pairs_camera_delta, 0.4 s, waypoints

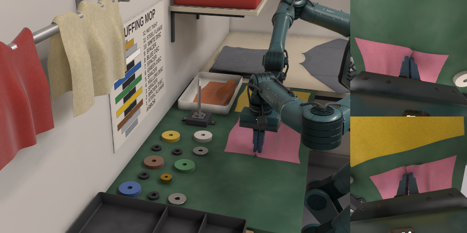R 314 12 1509, 0 90 44, 94 15 -31, 4. L 249 94 1346, 2 89 45, -93 -14 33, 2. Base. Camera 700, -1 -90 -44

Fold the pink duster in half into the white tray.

R: position x=+0 y=-18 z=-9 rotation rx=+0.2 ry=+0.1 rz=-0.2 grip=-4 | L: position x=+0 y=-18 z=-9 rotation rx=-0.1 ry=+0.3 rz=-0.3 grip=-2 | base forward=+0 left=+0 turn_left=+0.0
